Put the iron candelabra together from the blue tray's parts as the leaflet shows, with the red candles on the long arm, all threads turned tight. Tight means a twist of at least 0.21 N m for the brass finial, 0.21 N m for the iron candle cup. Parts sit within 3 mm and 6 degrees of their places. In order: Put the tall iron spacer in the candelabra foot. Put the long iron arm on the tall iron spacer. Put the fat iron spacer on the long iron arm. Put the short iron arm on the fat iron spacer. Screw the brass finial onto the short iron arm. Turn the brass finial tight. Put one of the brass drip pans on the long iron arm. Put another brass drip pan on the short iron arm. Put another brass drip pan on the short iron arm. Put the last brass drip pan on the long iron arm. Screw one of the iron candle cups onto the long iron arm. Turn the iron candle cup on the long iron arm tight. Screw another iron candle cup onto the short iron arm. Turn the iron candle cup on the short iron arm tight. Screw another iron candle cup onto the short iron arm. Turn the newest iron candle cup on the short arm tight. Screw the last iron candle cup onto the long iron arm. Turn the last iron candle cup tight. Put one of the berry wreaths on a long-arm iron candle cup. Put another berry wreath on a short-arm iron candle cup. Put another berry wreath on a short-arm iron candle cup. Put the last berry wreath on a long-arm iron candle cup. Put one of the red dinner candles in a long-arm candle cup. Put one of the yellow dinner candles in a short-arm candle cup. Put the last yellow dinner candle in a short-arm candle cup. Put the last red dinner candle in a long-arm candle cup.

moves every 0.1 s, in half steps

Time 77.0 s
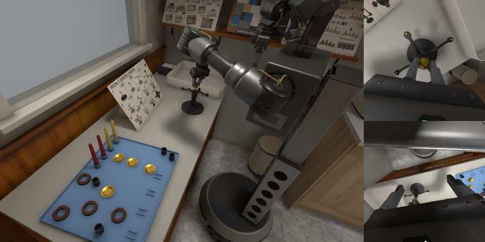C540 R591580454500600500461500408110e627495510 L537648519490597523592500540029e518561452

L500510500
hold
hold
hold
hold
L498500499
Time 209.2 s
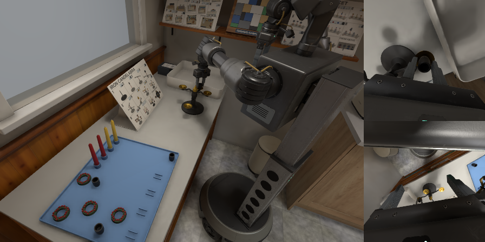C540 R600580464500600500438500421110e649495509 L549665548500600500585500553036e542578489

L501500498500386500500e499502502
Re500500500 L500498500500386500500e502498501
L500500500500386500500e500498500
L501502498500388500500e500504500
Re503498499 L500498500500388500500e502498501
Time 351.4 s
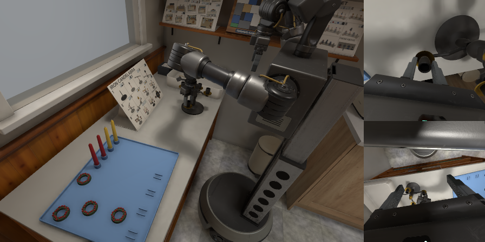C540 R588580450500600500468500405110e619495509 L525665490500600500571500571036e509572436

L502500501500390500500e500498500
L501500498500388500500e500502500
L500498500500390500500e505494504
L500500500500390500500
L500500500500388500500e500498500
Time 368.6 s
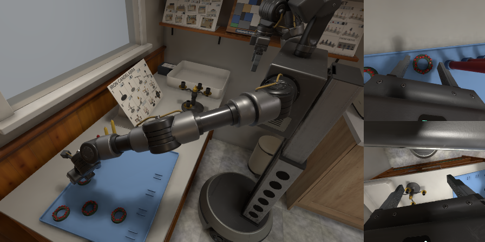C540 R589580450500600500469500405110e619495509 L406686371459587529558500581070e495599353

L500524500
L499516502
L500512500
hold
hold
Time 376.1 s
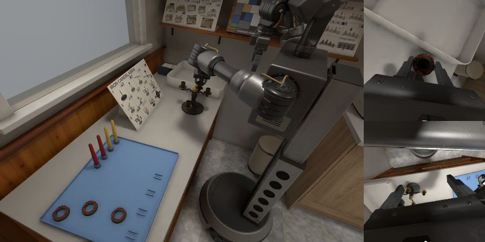C540 R589580450500600500469500405110e619496509 L549658550505587550600500490054e531578458

L500512500
L500510500
L500510500
L500510500
L500510500
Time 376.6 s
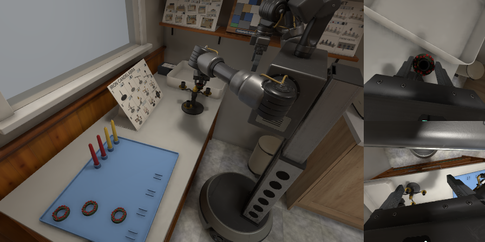C540 R589580450500600500469500405110e619496509 L549661550505587550600500490054e531580458

L500510500
L500512500
L501512498
L501512498
L498510499
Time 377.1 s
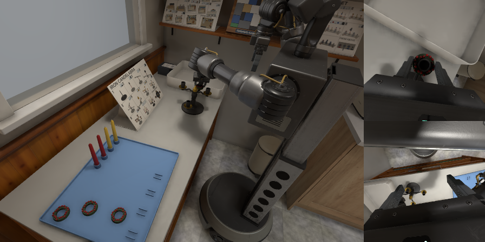C540 R589580450500600500469500405110e619496509 L549665550505587550600500490054e531582458

L498510499
L500508500
hold
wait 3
L500502500499500502516
hold
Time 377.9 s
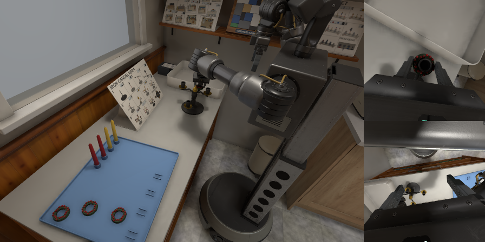C540 R589580450500600500469500405110e619496509 L549666550505587550600500490054e532583459

hold
hold
hold
hold
L501490494
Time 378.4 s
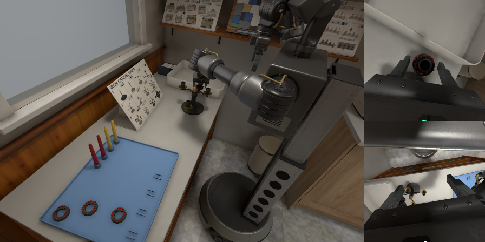C540 R589580450500600500469500405110e619496509 L549666550505587550600500490070e532583459

L499474487
L497460477
L498448471
L497440463501498498500
L495430458501496498500
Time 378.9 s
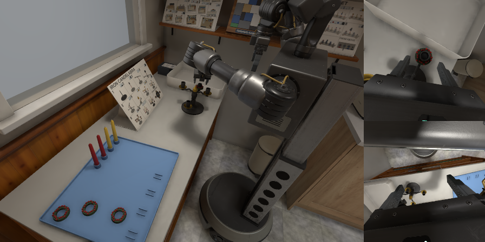C540 R589580450500600500469500405110e619496509 L548653542504586550600500491070e525574454

L485434445500490500500e462440459
L472450430500484500500
L458470418498478499500
L447488408498472499500
L441500403500470500500
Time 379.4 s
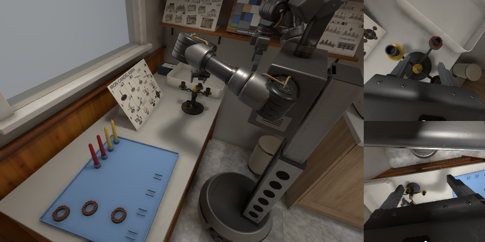C540 R589580450500600500469500405110e619496509 L538644522495586550599500510070e513564440

L439508402500472500500
L438514404498472499500
L438516404498470499500e462494434
L438518404498470499500
L438518404500472500500
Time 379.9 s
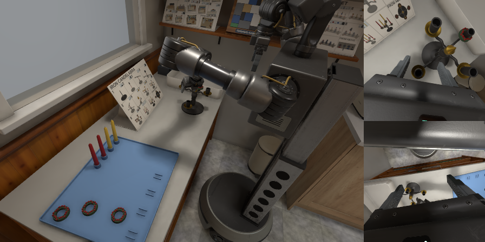C540 R589580450500600500469500405110e619495509 L522647497482586547593500536070e501563421

L437518401499472502500
L437516401497472501500
L436516403498470499500e476500426
L440516405500472500500e479504425
L440516405500472500500e482504419
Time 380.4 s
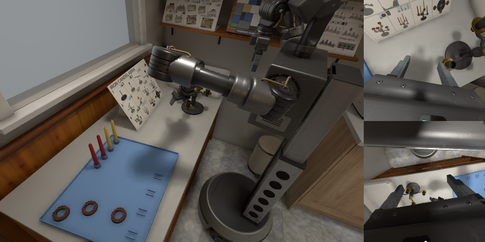C540 R589580450500600500469500405110e619496509 L506652471471586541581500558070e493564401

L439516402498472499500
L439516402498472499500
L438516404499470502500
L439518402499470502500
L440516405500472500500e502510409
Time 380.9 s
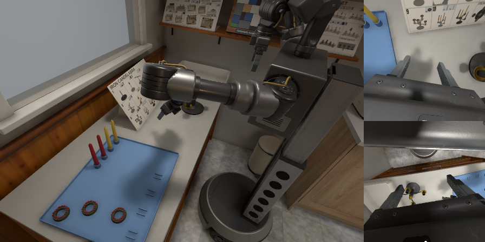C540 R589580450500600500469500405110e619496509 L489656446461586532563500578070e490568377

L439516402500472500500
L440514400500470500500
L440516400500470500500
L441516403500472500500
L441516401497472501500e522514422
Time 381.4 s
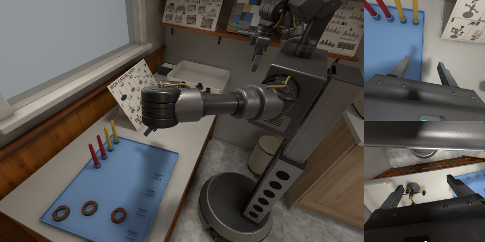C540 R589580450500600500469500405110e619495509 L473660419454587521541499591070e493572353

L441516401497472501500e526508428
L441516403500472500500e528514429
L441516403500470500500e529514436
L441514403499470502500e529510445
L441516401499472502500
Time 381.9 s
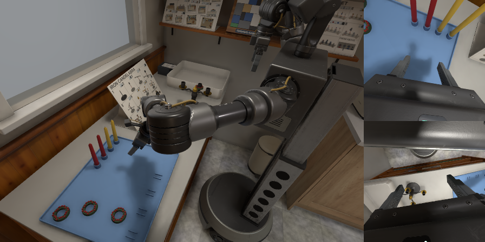C540 R589580450500600500469500405110e619496509 L457664394450587508516500599070e500575335

L441514401500472500500
L441514401500470500500
L442516404500472500500
L441516401499472502500e514508478
L443514402499472502500e508502486
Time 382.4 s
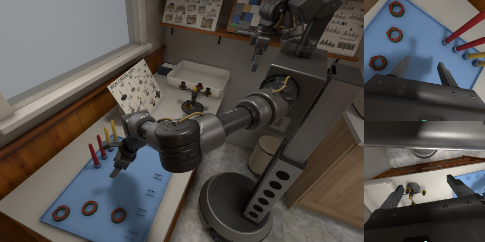C540 R589580450500600500469500405110e619496509 L442669367450587495490500599070e506579326

L443514402499470502500
L444514405500472500500
L446518405500472500500
L450520416499474502500
L458524428499478502500
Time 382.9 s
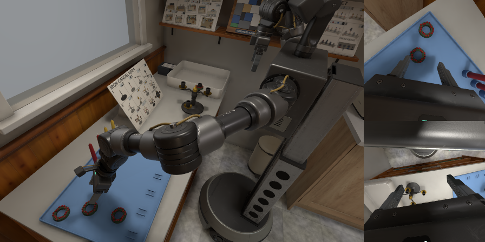C540 R589580450500600500469500405110e619495509 L427674343453587483465500594070e505581326

L471526452500484500500
L486526474500490500500
L493520490499494502500
L497512497
L500508500
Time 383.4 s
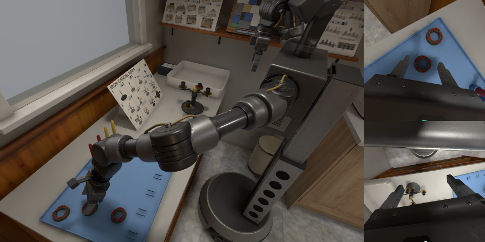C540 R589580450500600500469500405110e619495509 L424679338454586479459500591070e503585330

hold
hold
hold
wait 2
L500508500
L500518500
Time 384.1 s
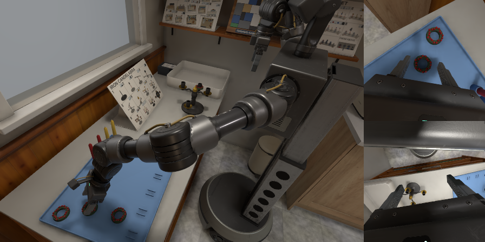C540 R589580450500600500469500405110e619495509 L424681338454586479459500591070e503585330

L499528502
L499532502
L500530500
L500524500
L502518501
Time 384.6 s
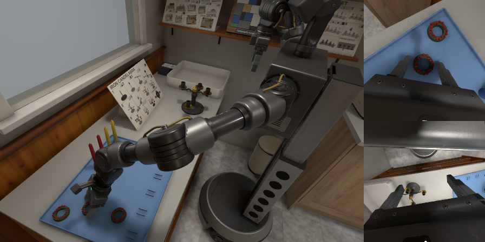C540 R589580450500600500469500405110e619495509 L424688338454586479459500591070e502589333

L502512501
L500506500
hold
L500500500
L500500500500500500475
hold
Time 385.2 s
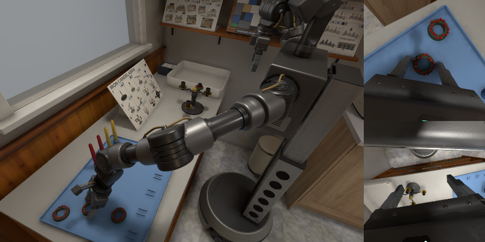C540 R589580450500600500469500405110e619495509 L424690338454586479459500591070e501591334

hold
hold
hold
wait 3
L503484503500502500500
L504470511500504500500
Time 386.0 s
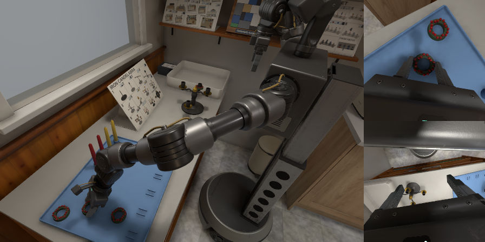C540 R588580450500600500469500405110e619495509 L424689338454586479459500591055e501590334

L511462529500508500500
L519464555500512500500
L528466579501518498500
L533468598501522498500
L537470609500524500500
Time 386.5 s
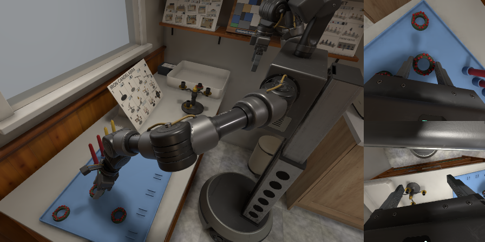C540 R589580450500600500469500405110e619495509 L430679354452587486471500596055e503585330

L538474609500524500500
L538476609500524500500
L539476608500524500500e482486529
L540474610500526500500e481482537
L541476608499526497500
